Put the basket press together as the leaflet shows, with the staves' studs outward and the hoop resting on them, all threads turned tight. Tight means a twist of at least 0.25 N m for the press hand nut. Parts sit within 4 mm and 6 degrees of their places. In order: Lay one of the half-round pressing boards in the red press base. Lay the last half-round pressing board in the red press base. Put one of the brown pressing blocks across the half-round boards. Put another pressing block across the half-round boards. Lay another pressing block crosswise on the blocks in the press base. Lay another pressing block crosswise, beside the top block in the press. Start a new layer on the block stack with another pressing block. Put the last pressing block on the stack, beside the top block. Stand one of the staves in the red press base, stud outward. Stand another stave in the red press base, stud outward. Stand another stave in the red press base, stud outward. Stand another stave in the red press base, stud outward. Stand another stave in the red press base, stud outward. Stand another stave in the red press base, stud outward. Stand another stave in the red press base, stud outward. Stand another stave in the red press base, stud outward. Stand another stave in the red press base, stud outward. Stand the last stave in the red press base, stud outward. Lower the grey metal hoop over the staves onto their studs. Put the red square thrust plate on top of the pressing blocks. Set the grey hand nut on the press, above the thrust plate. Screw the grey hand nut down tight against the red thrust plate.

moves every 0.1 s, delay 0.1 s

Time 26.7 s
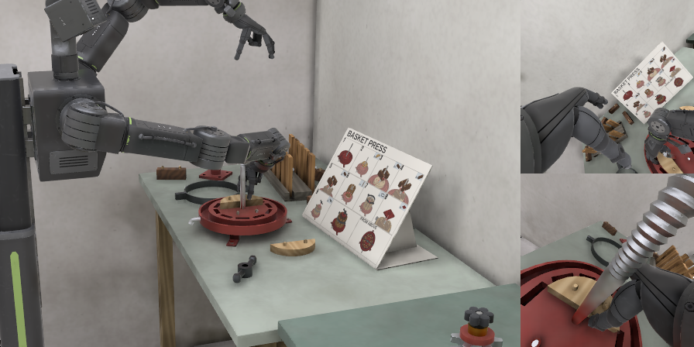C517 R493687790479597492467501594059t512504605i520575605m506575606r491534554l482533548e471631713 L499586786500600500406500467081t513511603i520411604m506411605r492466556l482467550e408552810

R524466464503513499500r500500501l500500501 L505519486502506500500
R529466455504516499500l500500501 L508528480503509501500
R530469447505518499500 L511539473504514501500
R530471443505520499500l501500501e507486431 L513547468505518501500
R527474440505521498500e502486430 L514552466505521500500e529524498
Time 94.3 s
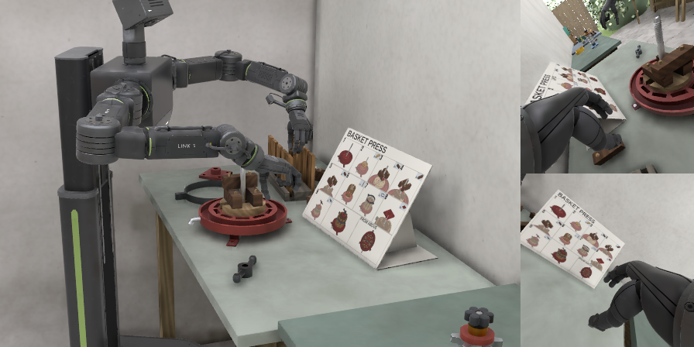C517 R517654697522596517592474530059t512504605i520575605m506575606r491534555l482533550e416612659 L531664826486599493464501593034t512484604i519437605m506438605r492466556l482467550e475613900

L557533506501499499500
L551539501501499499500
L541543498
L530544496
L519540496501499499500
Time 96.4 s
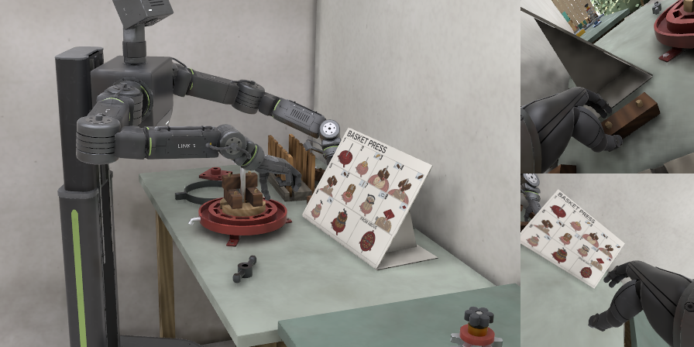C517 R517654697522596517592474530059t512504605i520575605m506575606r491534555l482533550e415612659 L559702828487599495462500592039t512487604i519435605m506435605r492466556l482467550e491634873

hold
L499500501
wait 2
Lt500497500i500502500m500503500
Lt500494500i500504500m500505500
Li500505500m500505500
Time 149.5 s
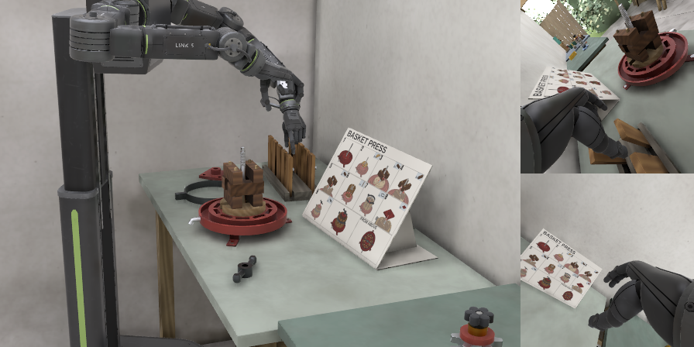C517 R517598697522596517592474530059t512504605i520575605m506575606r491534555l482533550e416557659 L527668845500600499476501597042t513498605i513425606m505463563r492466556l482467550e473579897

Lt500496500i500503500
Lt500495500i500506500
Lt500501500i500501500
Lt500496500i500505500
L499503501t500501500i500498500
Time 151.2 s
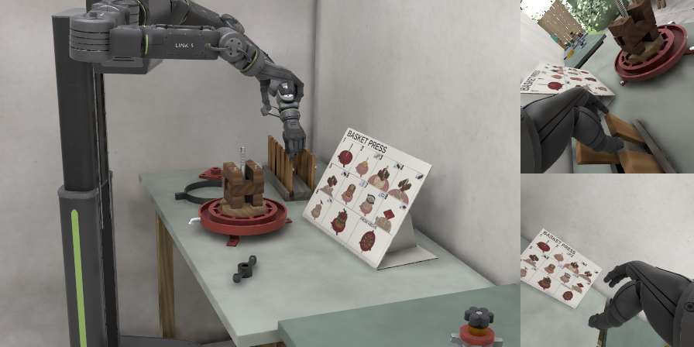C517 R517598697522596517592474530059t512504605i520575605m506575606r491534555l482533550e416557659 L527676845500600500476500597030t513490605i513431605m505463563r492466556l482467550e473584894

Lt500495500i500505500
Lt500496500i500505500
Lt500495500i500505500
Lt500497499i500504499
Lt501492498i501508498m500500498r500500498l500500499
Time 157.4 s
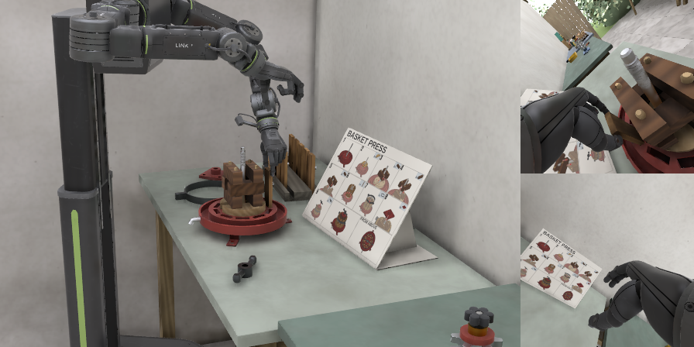C517 R517598697522596517592474530059t512504605i520575605m506575606r491534555l482533550e416557659 L510669787499600499466500594026t513487605i513435605m505462553r492465548l482466543e489587872

L499497501m500501506r500501503l500501503
L499492501m500502506
L499484502m500500505r500500505l500501504e503489504
L500476503500500499500m500500504r500500504e504483507
L502470510l500500502
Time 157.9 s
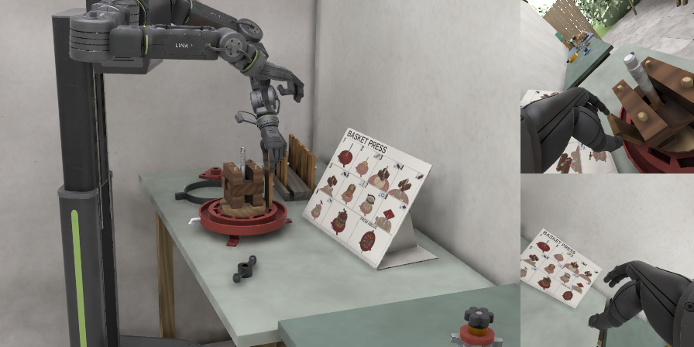C517 R517598697522596517592474530059t512504605i520575605m506575606r491534555l482533550e415557659 L510666787500600499466500594026t513488605i513434605m505464560r492466553l482468548e489585872

L507466521501501498500r500500502l501500501
L512466535501501498500l500500501
L518468548501502497500l500500501
L521472557501502496500
L524477563501502496500
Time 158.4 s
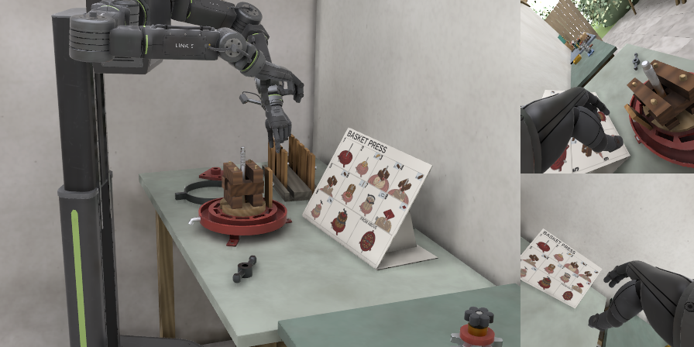C517 R517598697522596517592474530059t512504605i520575605m506575606r491534555l482533550e415557659 L515653799503600501467500594026t513488605i513434605m505464562r492466555l482468550e488573881

L525482565502502495500e482468530
L526487566502502495500e477478531
L526490566502502495500
L526494567502503495500
L526498567502503495500
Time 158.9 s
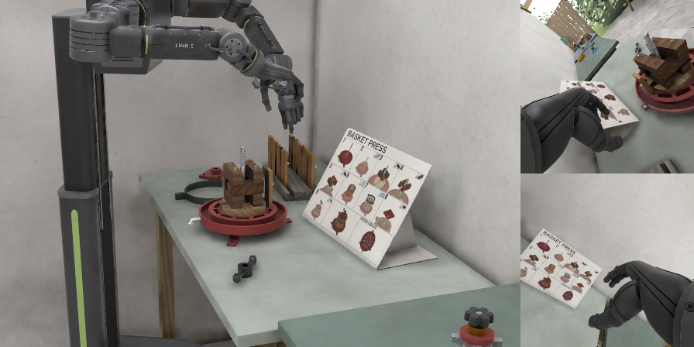C517 R517598697522596517592474530059t512504605i520575605m506575606r491534555l482533550e415557659 L526646826510600503470500595026t513488605i513434605m505464562r492466556l482468550e480562895

L526503568502503495500
L525510567502503495500
L525518564502503495500
L522527557501502495500
L518535546501502496500e501524493
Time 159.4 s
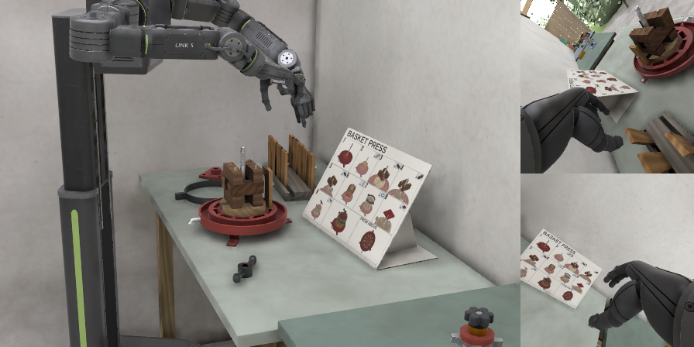C517 R517598697522596517592474530059t512504605i520575605m506575606r491534555l482533550e416557659 L537650853516599504474500597026t513488605i513434605m505464562r492466556l482468550e470567903

L512540533501501496500e505525489
L507539520
L502534510502501497500
L500525504
L499515501
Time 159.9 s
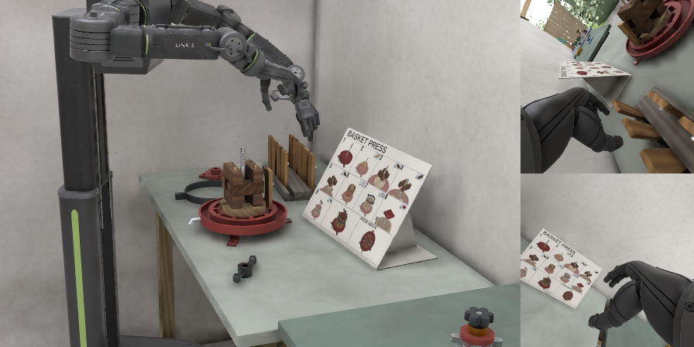C517 R517598697521596517592474530059t512504605i520575605m506575606r491534555l482533550e416557659 L541665864520598505476500597026t513488605i513434605m505464562r492466556l482468550e470578899

hold
L499502500500500500500
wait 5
L499499499
hold
hold
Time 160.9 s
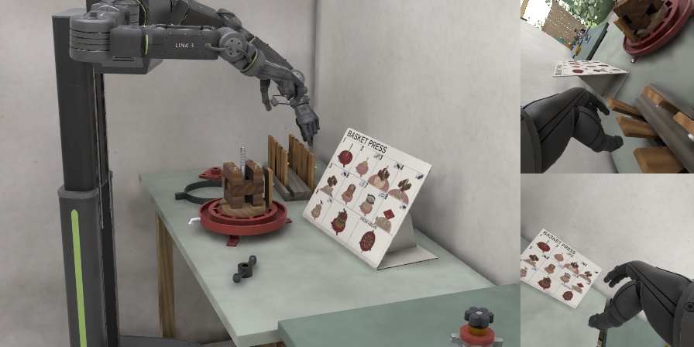C517 R517598697522596517592474530059t512504605i520575605m506575606r491534555l482533550e416557659 L541668864521598505476500597026t513488605i513434605m505464562r492466556l482468550e471580898

hold
L499504500t500502500i500498500
L499509499t500503500i500497500
L499515499t500502500
L499518499
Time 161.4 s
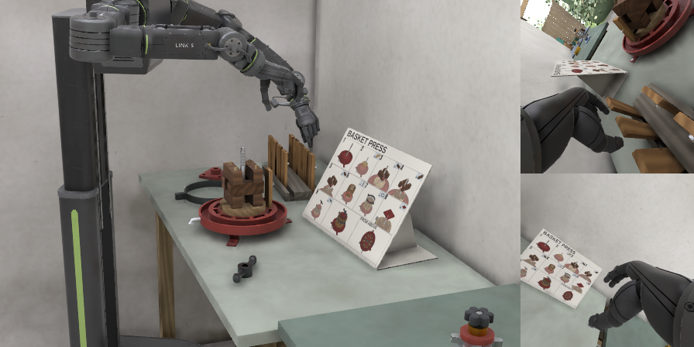C517 R517598697522596517592474530059t512504605i520575605m506575606r491534555l482533550e416557659 L541670864521598505476500597029t513490605i513432605m505464562r492466556l482468550e471581897

L499517500
L499514500
L499509500
hold
hold
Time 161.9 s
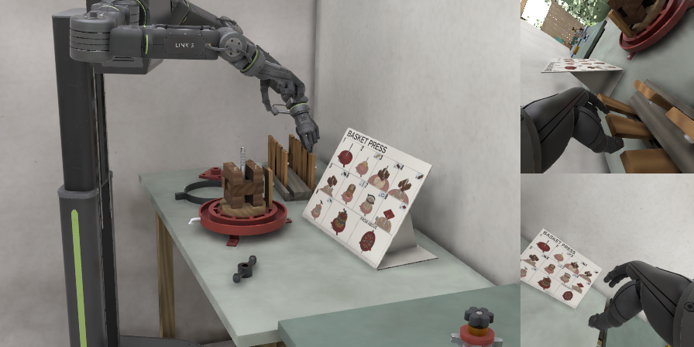C517 R517598697522596517592474530059t512504605i520575605m506575606r491534555l482533550e416557659 L541676864520598505476500597030t513490605i513431605m505464562r492466556l482468550e472586894

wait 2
Lt500495500i500505500
hold
Lt500495500i500505500
Lt500496500i500505500
Lt500496500i500505500
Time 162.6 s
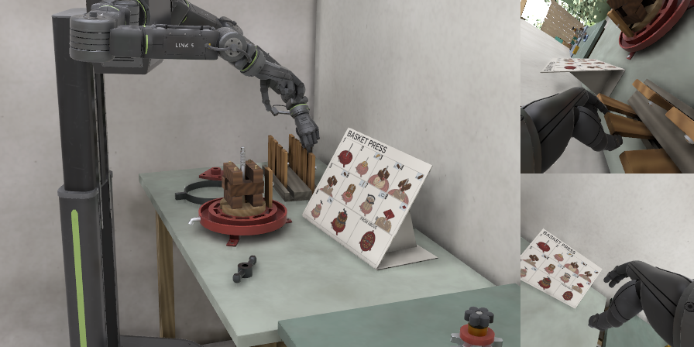C517 R517598697522596517592474530059t512504605i520575605m506575606r491534555l482533550e416557659 L541676864521598505476500597024t513486605i513436605m505464562r492466556l482468550e472586894

Lt500497499i500503499
Lt500493499i500507499m500500499r500500498l500499499
Lt501488498i501511498m500500497l501500498
L499496500r500500497l501500498
L499490500t501486497i502513497m500500497l501500498
L499479501m500500497r500500498l501500498
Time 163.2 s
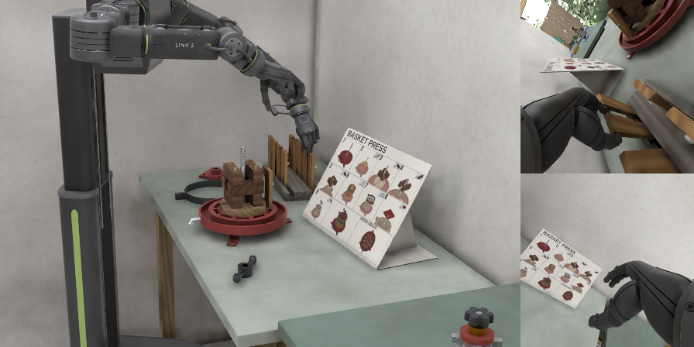C517 R517598697521596517592474530059t512504605i520575605m506575606r491534555l482533550e416557659 L541676864521598505476500597021t513484605i513438605m505464559r492466553l482467548e472586894

L499468500r500500498l500500498e498477513
L497455499499503500500t500487498m500500497r499500498l500500498e496469517
L494443496499507500500
L488437492500512500500m500500498r500500498l500499498
L481435485500515500500
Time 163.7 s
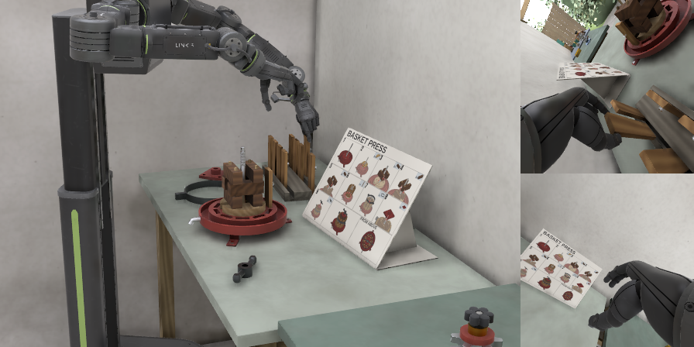C517 R517598697521596517592474530059t512504605i520575605m506575606r491534555l482533550e415557659 L541662863521598504479500598020t512484605i513439605m505464555r492466550l482467545e470577900

L474437478500517501500
L469441472500518501500t502487498m500499499r500499499l500499499
L466446466500519501500e489478510
L464451461500520500500e494481506
L463456456499521500500m500499499r499499499e499485502
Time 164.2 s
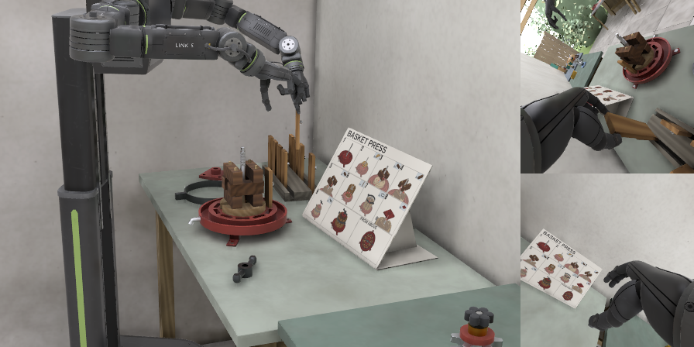C517 R517598697522596517592474530059t512504605i520575605m506575606r491534555l482533550e416557659 L531637854521598500501500600021t513484605i513439605m505463553r492466548l482465543e464565907

L462461452499523501500e504487499
L461465449499523501500
L462469446500524501500
L463472443500524500500
L464475441500525500500
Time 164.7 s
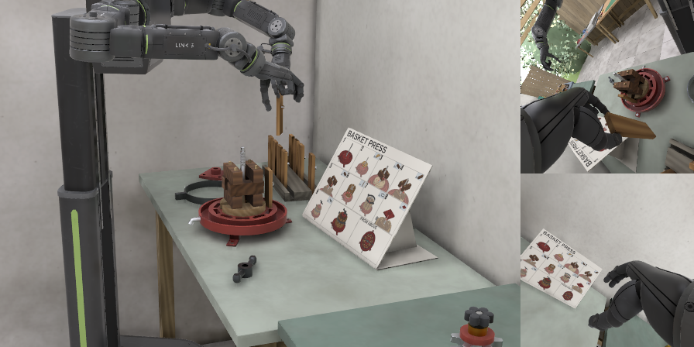C517 R517598697521596517592474530059t512504605i520575605m506575606r491534555l482533550e416557659 L517621834521598493532500595021t513484605i513439605m505462553r491465548l482465543e465559907

L466479439499525500500
L468482438499525501500e541494465
L470486437500525501500
L471489435500525500500
L473494434500525500500
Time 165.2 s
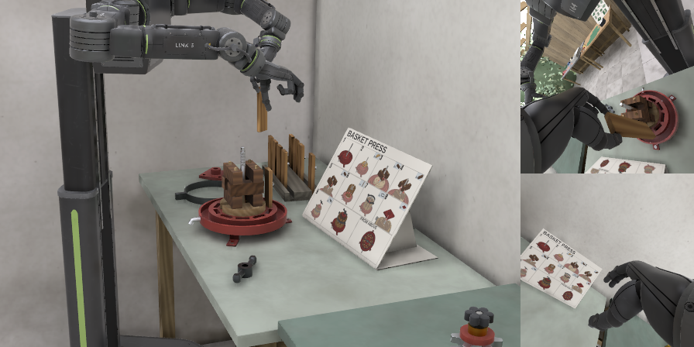C517 R517598697522596517592474530059t512504605i520575605m506575606r491534555l482533550e416557659 L503613809517598487563500578021t513484605i513439605m505462553r491465548l482465543e479557896

L475499433499525500500e542504435
L478506433499524500500e538505430
Re501500500 L481512433499523500500
L484521436499522500500
L487531440499522500500
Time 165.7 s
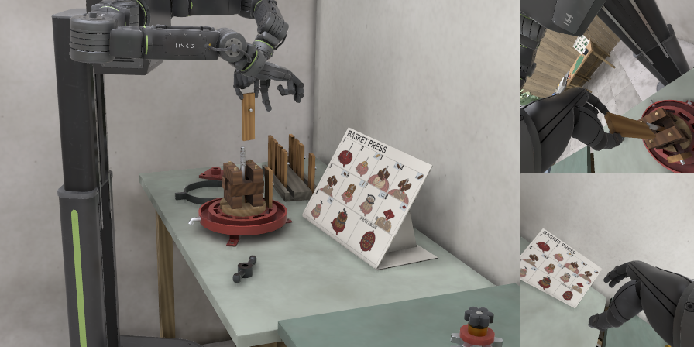C517 R517599697521596517592474530059t512504605i520575605m506575606r491534555l482533550e415557659 L494613781511598483586500552021t513484605i513439605m505462553r491465548l482465543e497558869

L491543448499521500500
L494553459499520499500
L497562472499519499500
L499567485499518499500e491540459
L500568496499516499500e489537468
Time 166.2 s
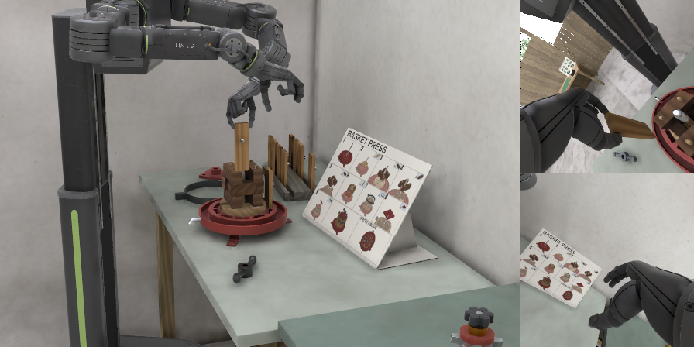C517 R517599696521596517592474530059t512504605i520575605m506575606r491534555l482533550e416557659 L491631759505598480597500524021t513484605i513439605m505462553r491465548l482465543e501571842

L501564505499514499500
L500554509500511499500
L500541509500508499500
L500528507500505499500
L499517504
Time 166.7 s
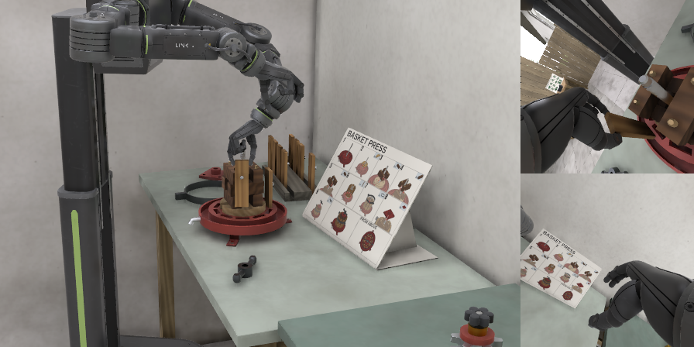C517 R517598697522596517592474530059t512504605i520575605m506575606r491534555l482533550e416557659 L491656759501598479600500504021t513484605i513439605m505462553r491465548l482465543e496584833

L499510503
hold
hold
hold
hold
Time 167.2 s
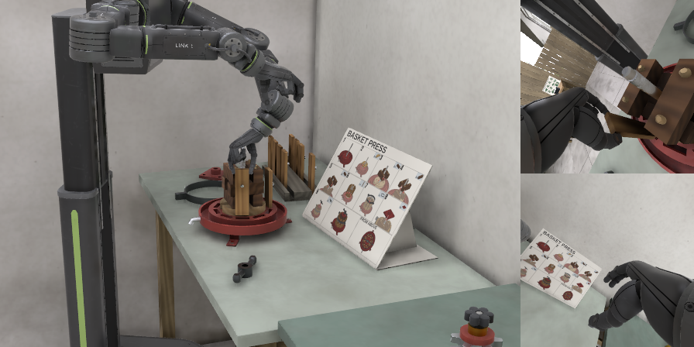C517 R517598697522596517592474530059t512504605i520575605m506575606r491534555l482533550e416557659 L491661760501598479600500502021t513484605i513439605m505462553r491465548l482465543e495587832

hold
hold
L499499502
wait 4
L499501501
L499503501
L500505502501500500500
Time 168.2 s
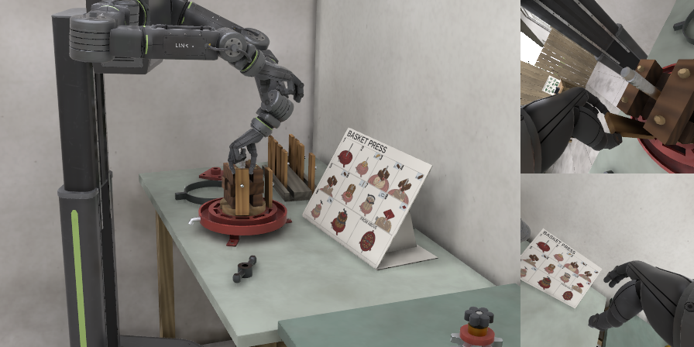C517 R517598697522596517592474530059t512504605i520575605m506575606r491534555l482533550e416557659 L491661760501598479600500502021t513484605i513439605m505462553r491465548l482465543e495587832

L500506502
L500506502
L499505501
L499505501
L499505501
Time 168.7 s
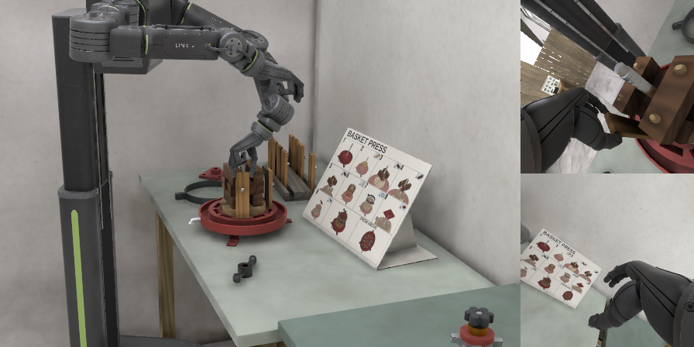C517 R517598697522596517592474530059t512504605i520575605m506575606r491534555l482533550e416557659 L491663761501598480600500502021t513484605i513439605m505462553r491465548l482465543e494589831

L499506501
L499506501
L499506501
L499505501
L499505501
